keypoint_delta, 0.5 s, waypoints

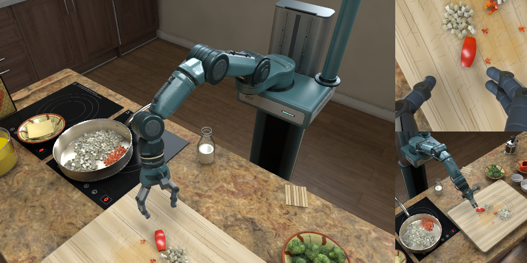R -103 710 503, 9 91 -41, -88 -11 -45, 62, tips 0 -39 122, 10 37 123, -10 37 123. Camera 816, 0 66 75, 100 0 0

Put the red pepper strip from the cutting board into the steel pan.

R503518475490496479492495498i500500501m500500501
